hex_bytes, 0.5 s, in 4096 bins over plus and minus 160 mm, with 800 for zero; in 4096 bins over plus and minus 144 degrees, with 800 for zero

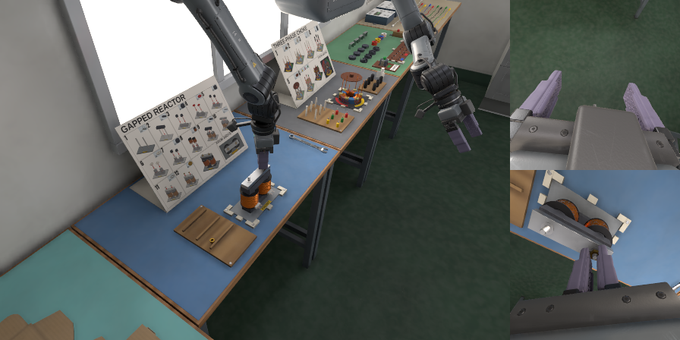R 18 658 780, 0 100 0, -9 0 100, 12. L 632 590 799, 52 71 -48, -68 0 -73, 94. Base. Camera 799, -1 66 75, 100 1 0

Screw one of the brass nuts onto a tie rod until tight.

8027FC8047FC7FFB1EE66800800800800800800000800800800
